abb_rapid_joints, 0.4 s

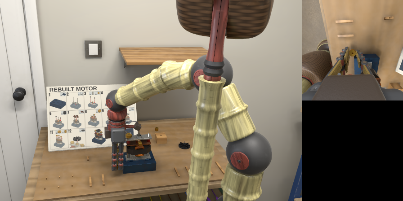R joints -24 -2 28 97 0 56 -54, 492 207 69, 0 0 -100, 98 -20 0, 23. Torso joints 23. Base. Camera -439 520 766, 83 -40 -39, -42 -91 5
MoveAbsJ [-24.0,-1.5,27.8,96.8,0.2,56.3,-54.3], vmax, fine, tool0;
g_MoveTo 22.9;
Set_torso [23.0];
Set_base [0.0,0.0,0.0];

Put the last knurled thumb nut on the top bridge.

MoveAbsJ [-21.2,-5.0,21.7,93.6,0.2,69.3,-57.0], vmax, fine, tool0;
g_MoveTo 13.2;
Set_base [-0.1,-0.1,0.0];
